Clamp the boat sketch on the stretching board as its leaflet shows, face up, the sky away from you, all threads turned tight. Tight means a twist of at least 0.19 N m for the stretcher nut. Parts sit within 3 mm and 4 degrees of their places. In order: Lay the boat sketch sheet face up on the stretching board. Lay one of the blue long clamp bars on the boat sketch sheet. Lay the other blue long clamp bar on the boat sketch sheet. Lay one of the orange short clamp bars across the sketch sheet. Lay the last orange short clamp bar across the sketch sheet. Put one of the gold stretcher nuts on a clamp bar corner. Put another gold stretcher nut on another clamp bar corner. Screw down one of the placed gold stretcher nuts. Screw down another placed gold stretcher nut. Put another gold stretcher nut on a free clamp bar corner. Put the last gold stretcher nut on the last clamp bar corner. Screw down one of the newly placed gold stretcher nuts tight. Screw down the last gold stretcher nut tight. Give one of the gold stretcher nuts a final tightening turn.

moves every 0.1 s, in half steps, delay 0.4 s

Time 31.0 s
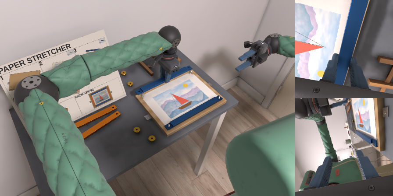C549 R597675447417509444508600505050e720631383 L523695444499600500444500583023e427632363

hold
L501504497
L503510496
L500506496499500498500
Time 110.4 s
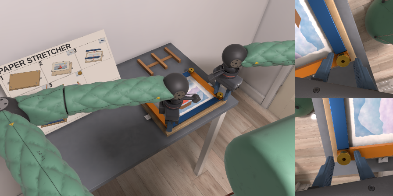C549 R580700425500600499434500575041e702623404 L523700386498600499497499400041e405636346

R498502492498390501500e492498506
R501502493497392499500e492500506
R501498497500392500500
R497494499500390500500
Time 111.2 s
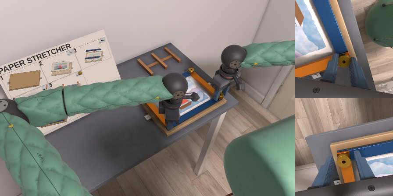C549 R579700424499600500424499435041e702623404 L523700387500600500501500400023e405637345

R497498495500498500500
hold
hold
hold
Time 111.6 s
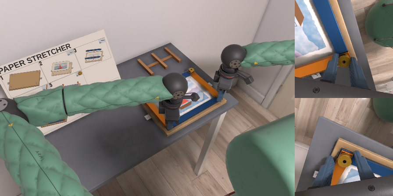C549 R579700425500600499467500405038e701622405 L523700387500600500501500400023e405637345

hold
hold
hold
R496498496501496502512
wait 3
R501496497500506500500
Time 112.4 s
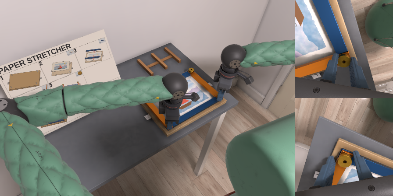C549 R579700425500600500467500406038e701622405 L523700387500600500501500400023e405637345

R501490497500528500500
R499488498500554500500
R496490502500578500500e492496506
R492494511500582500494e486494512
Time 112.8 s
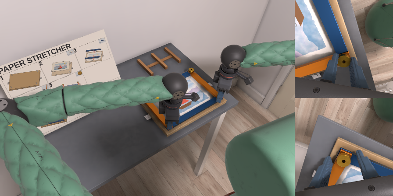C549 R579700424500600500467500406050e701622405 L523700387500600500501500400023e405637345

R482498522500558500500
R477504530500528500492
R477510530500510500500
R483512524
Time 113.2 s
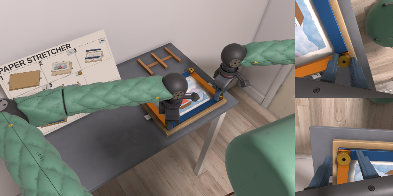C549 R578699426500600500425499434050e701622405 L523700387500600500501500400023e405637345

R490512512
R497508504
hold
hold
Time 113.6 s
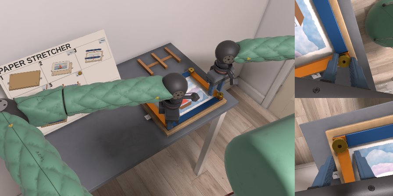C549 R574701432500600499417499444042e696621410 L523700387500600500501500400023e405637345

R498494496502500499500
R498494496502500499460
R498494496502500499460
R499496498500500500460
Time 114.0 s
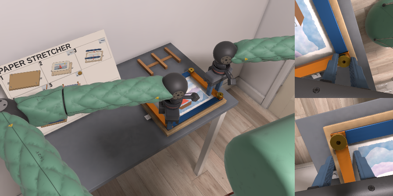C549 R574703433499600499417499444042e695622410 L523700387500600500501500400023e405637345

hold
R499496498500502500460
hold
hold
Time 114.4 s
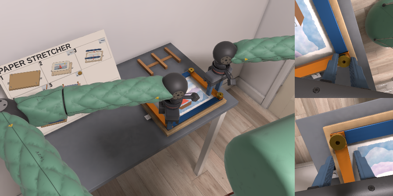C549 R573702433500600500417500444040e695622410 L523700387500600500501500400023e405637345

R502496499
R503498501
R503500501
R503502501
R503504501
R502506499
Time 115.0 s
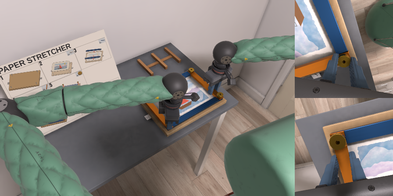C549 R573702433500600500417500444023e695622410 L523700387500600500501500400023e405637345

hold
R502508499
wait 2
R502500499
R500494500
R501492502
R503492505
hold
R501492506
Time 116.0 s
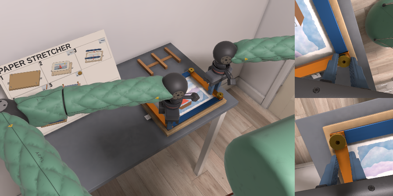C549 R573702433500600500417500445023e695622410 L523700387500600500501500400023e405637345

hold
hold
R501492502502500499519
R499492498
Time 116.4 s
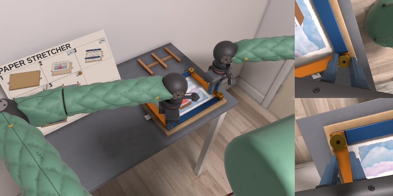C549 R574702433500600500417500444023e695622410 L523700387500600500501500400023e405637345

R499480498
R497468495502506499500e491486504
R494462492500540500500e487484506
R489462487500574500500e490488507
R487474475500592500500e485492510
R487486464500596500500e483498511
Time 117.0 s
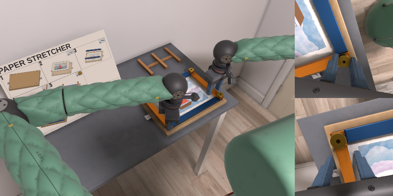C549 R574700433500600500417500445042e695620410 L523700387500600500501500400023e405637345

R488494459500596500500e487500509
R493498454500596500500e492502506
R497504459500596500500e496506504
R502516468500594500500e497510504
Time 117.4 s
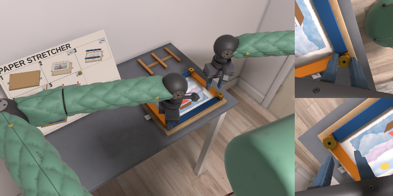C549 R571694429500600500400500496042e694618411 L523700387500600500501500400023e405637345

R505530475500580500500e499514503
R504532487500546500500
R502528495500518500500
R498520496500504500500
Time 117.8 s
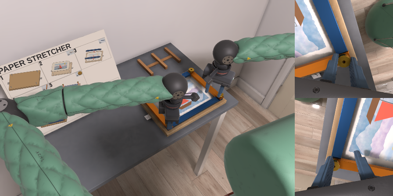C549 R570695421500600500422500563042e694619411 L523700387500600500501500400023e405637345

R499510498
hold
hold
hold
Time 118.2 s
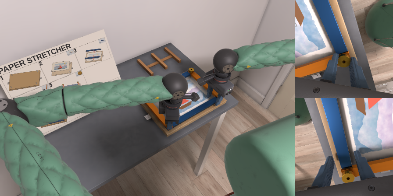C549 R571701419500600500444500583042e694621411 L523700387500600500501500400023e405637345

R499496498500500500460
R499496498500500500460
R499496498500500500460
R499498498500500500490
R500498496500500500490
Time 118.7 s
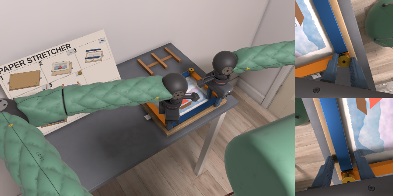C549 R571703419500600500444500583042e694622411 L523700387500600500501500400023e405637345

R502498495500500500490
R503498492
R504498491
R504498489
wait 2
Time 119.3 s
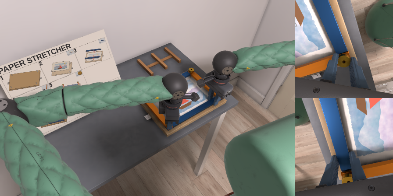C549 R571703419500600500444500583023e694622411 L523700387500600500501500400023e405637345

hold
R504496487
R506496486
R507496483
R506496481
hold
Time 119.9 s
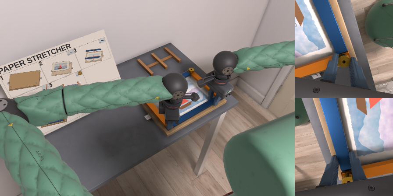C549 R571703419500600500444499583023e695622411 L523700387500600500501500400023e405637345

hold
R508496480
hold
hold
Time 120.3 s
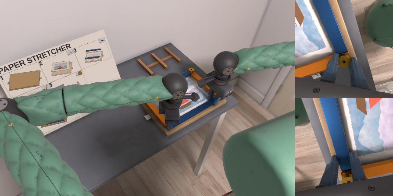C549 R571703419499600501444498583023e695622410 L523700387500600500501500400023e405637345

R504496489
R500496496496500497519
R498496496
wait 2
R497494499
R499472498
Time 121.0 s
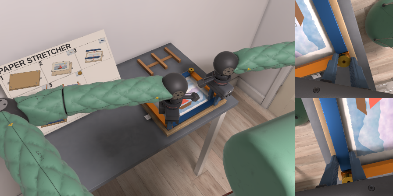C549 R571703419499600501444498583025e695622410 L523700387500600500501500400023e405637345

R497450499e500482500
R493444504500506500500e493480504
R484452513500516500496e481482512
R474468542500546500500e470486521
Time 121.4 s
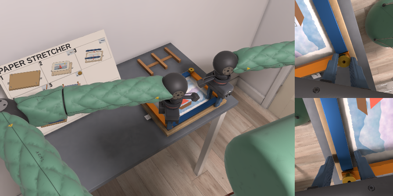C549 R571702419500600500444500583042e694621411 L523700387500600500501500400023e405637345

R469482572500578500500e456488529
R465488591500600500500e453486532
R462490606502612499500e443488538
R459492614502616499500e437490540
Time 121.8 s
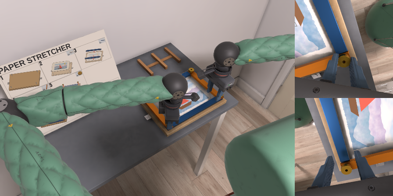C549 R569692421500600500453500588039e692617412 L523700387500600500501500400023e405637345

R460496612502612499500e435494539
R462500599502598499500e436494537
R467510577503578501500
R476522546503548501500
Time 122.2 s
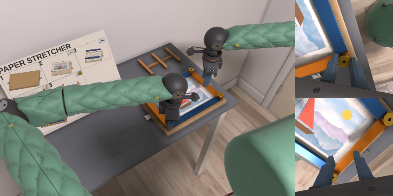C549 R561690443500600500526500597038e682614419 L523700387500600500501500400023e405637345

R487528518502522499500
R495518503
hold
R500498496
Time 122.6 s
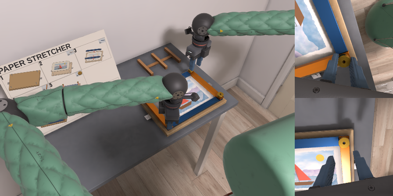C549 R554691461500600499577500563038e673613424 L523700387500600500501500400023e405637345

hold
hold
hold
R499506498501500502500
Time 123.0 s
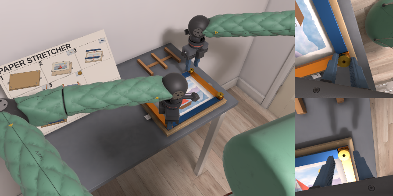C549 R553695464501600500583500555038e670615425 L523700387500600500501500400023e405637345

R499516498
R501518497
R499516498
hold
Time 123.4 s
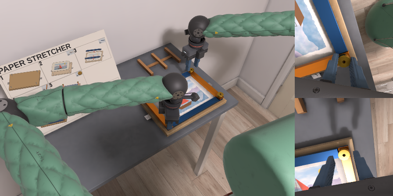C549 R553696464500600500583500556038e671615425 L523700387500600500501500400023e405637345

hold
hold
R500498496500500500462
hold
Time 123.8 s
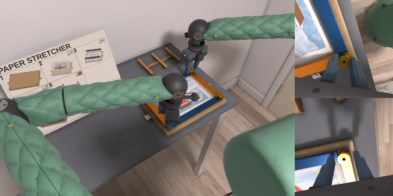C549 R553700464500600500583500556038e670617426 L523700387500600500501500400023e405637345

hold
R499496498
hold
hold
R499496498500454500500e487500506
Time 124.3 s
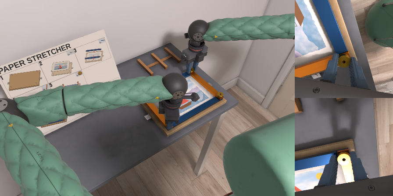C549 R553700464500600500583500556025e671617426 L523700387500600500501500400023e405637345

R499496498500408500500
R499496498500390500500
R499496498500390500500e489504505
R499496498500386500500
R499496498503386501500
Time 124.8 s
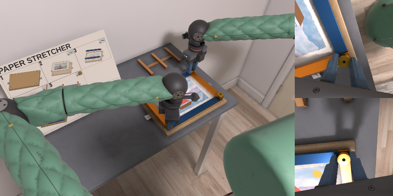C549 R553700464500600500560500580025e670616426 L523700387500600500501500400023e405637345

R501496497501388502500e491506504
R501496497500386500500
R499496498502388499500
R499496498502386499500e492506506
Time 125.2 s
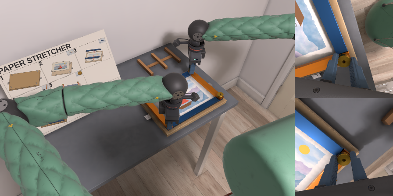C549 R552700464500600500483500598024e671617426 L523700387500600500501500400023e405637345

R499496498500386500500
R498496496500390500500e487502506
R498498496501388502500
R499496498501388502500e491506504
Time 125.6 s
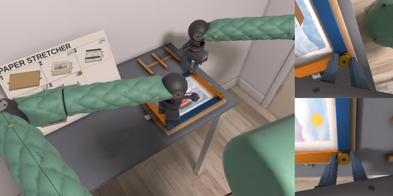C549 R553700464500600500415500553024e671618426 L523700387500600500501500400023e405637345

R499496498500384500500
R498496496502388499500
R498496496500402500500e489502505
R498498496500440500500
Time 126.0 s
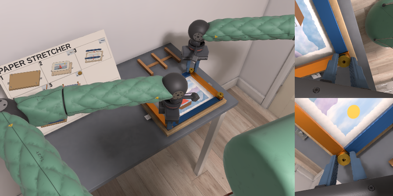C549 R553700464499600500404499473024e671618426 L523700387500600500501500400023e405637345

hold
hold
R499496498500500500518
hold
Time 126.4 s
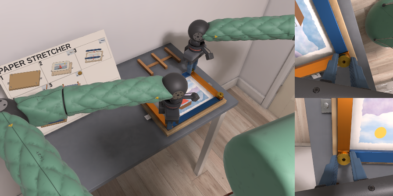C549 R553700464500600500440500420024e671618426 L523700387500600500501500400023e405637345

hold
hold
R500496496501502502500
R500494496500524500500
R504490494500552500500
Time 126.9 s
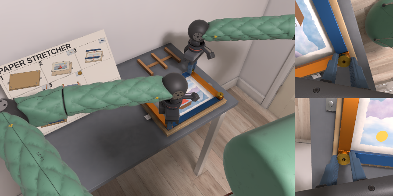C549 R553700464500600500441500419038e671618426 L523700387500600500501500400023e405637345

R513492478500554500500
R529496454500536500500
R541500435500516500500e538504479
R552506420e550506470
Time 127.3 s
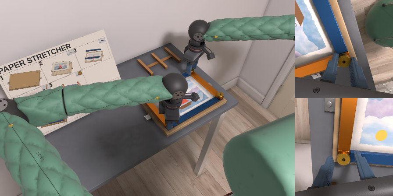C549 R553700464500600500436500423042e671618426 L523700387500600500501500400023e405637345

R547508428
R536510442
R519508466
R510506484499500498460
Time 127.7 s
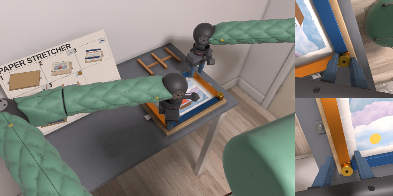C549 R560700453500600500417500445042e681619420 L523700387500600500501500400023e405637345

R502502495500500500460
R498498496500500500460
R498496496500500500465
R498496496
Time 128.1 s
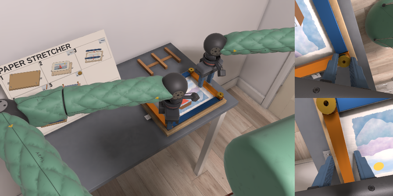C549 R566702443499600500417500444042e687621416 L523700387500600500501500400023e405637345

hold
hold
hold
R497496499
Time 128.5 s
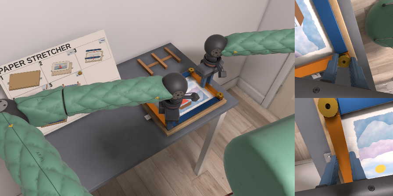C549 R567703443500600500417500445023e687621416 L523700387500600500501500400023e405637345

hold
R496496502
R495496503
R495498503
R495502503
R496506502
R496508502
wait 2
R495502503
R494498505
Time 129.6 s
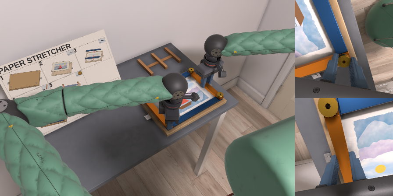C549 R567703443500600500417500445023e687621416 L523700387500600500501500400023e405637345

R490496507
R489496510
hold
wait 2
R495496503
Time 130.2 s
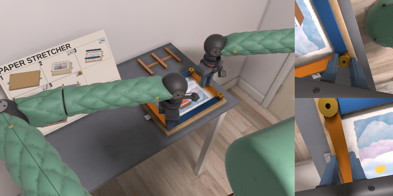C549 R567703443501600499417500445023e686621417 L523700387500600500501500400023e405638345

R498496496504500503519
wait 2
R500496496
R501494497
R497482499501504502500
